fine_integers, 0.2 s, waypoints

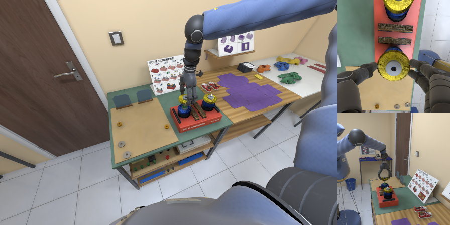R 656 -241 986, 0 0 -100, -99 -13 0, 81, tips 0 -54 177, 15 49 178, -15 49 178. Head -12 47. Camera 134 -23 1452, 67 -14 -73, -21 -98 0
65650,-24072,98611,-23567,20721,22,8059,0,-5383,17651,1517,4918,17778,-1517,4932,17805,-2088,8188

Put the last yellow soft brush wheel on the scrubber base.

65585,-24041,98064,-23563,20721,17,6567,0,-3832,17547,1517,3714,17686,-1517,3651,17703,-2093,8188
